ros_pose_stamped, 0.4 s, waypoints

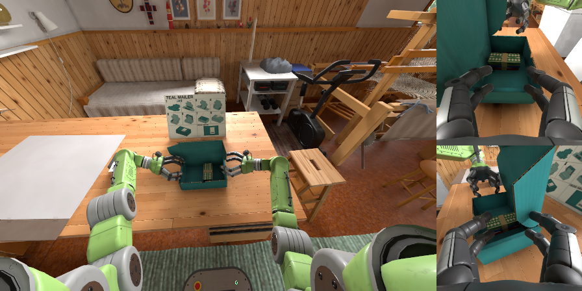R 575 -77 977, 35 88 -32, 93 -37 0, 63, tips 19 -37 147, 18 42 146, -18 37 147, -18 -37 147. L 571 157 956, 0 -91 -41, -100 0 0, 58, tips 19 37 147, 18 -37 147, -18 -38 146, -18 36 147. Base. Head -4 45. Camera 109 -7 1577, 71 -5 -71, -7 -100 0
right_pose: {position: {x: 0.5749, y: -0.0774, z: 0.9769}, orientation: {x: -0.671, y: -0.456, z: -0.484, w: 0.328}}
right_gripper: {position: 0.0627}
right_thumb: {thumb_x: 0.0185, thumb_y: -0.0368, thumb_z: 0.1467}
right_index: {index_x: 0.0184, index_y: 0.0419, index_z: 0.1464}
right_middle: {middle_x: -0.0184, middle_y: 0.0368, middle_z: 0.1467}
right_ring: {ring_x: -0.0184, ring_y: -0.0367, ring_z: 0.1467}
left_pose: {position: {x: 0.5711, y: 0.1570, z: 0.9558}, orientation: {x: 0.591, y: -0.594, z: 0.385, w: 0.386}}
left_gripper: {position: 0.0580}
left_thumb: {thumb_x: 0.0186, thumb_y: 0.0366, thumb_z: 0.1468}
left_index: {index_x: 0.0184, index_y: -0.0374, index_z: 0.1465}
left_middle: {middle_x: -0.0184, middle_y: -0.0376, middle_z: 0.1464}
left_ring: {ring_x: -0.0184, ring_y: 0.0363, ring_z: 0.1467}
base: {forward: 0.0000, left: 0.0000, turn_left: 0.000}
head: {pan: -0.069, tilt: 0.785}

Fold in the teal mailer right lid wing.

right_pose: {position: {x: 0.6006, y: -0.0169, z: 0.9758}, orientation: {x: -0.712, y: -0.386, z: -0.515, w: 0.280}}
right_gripper: {position: 0.0534}
right_thumb: {thumb_x: 0.0185, thumb_y: -0.0369, thumb_z: 0.1467}
right_index: {index_x: 0.0184, index_y: 0.0326, index_z: 0.1465}
right_middle: {middle_x: -0.0184, middle_y: 0.0374, middle_z: 0.1467}
right_ring: {ring_x: -0.0184, ring_y: -0.0370, ring_z: 0.1468}
left_pose: {position: {x: 0.5696, y: 0.1559, z: 0.9449}, orientation: {x: 0.592, y: -0.595, z: 0.384, w: 0.386}}
left_gripper: {position: 0.0587}
left_thumb: {thumb_x: 0.0187, thumb_y: 0.0368, thumb_z: 0.1468}
left_index: {index_x: 0.0184, index_y: -0.0375, index_z: 0.1466}
left_middle: {middle_x: -0.0184, middle_y: -0.0455, middle_z: 0.1468}
left_ring: {ring_x: -0.0184, ring_y: 0.0344, ring_z: 0.1466}
base: {forward: -0.0002, left: 0.0001, turn_left: 0.000}
